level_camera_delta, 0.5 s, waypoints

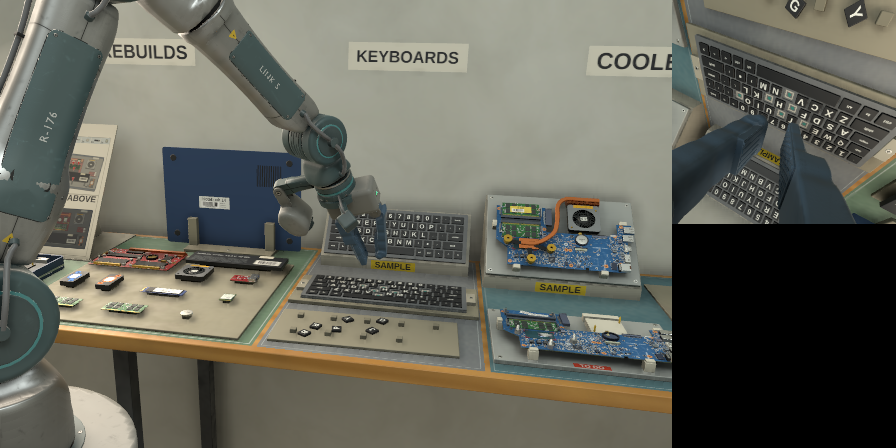R 58 338 1000, 36 86 36, -93 28 25, 18. Base. Camera 427, 1 27 96, 100 -2 0

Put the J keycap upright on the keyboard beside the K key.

R502517396488530529500 B500500500
